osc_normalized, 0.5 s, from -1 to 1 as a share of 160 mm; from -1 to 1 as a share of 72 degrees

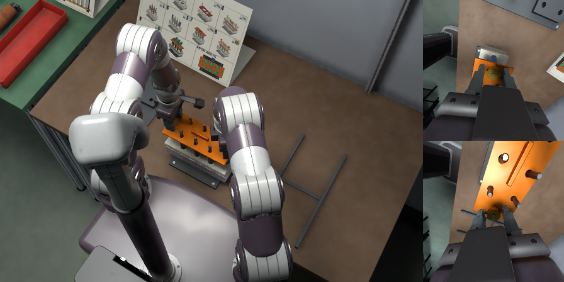R 370 84 184, 0 0 -100, 83 56 0, 40. L 369 271 183, 0 0 -100, 99 12 0, 40. Base. Camera -228 -276 1573, 38 26 -89, 52 -85 -3

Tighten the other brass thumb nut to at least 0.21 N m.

[0.001, 0.001, -0.005, 0.003, -0.003, 0.811, 0.15, 0.002, 0.002, 0.001, -0.003, 0.002, 0.805, 0.15, 0.000, 0.000, 0.000]
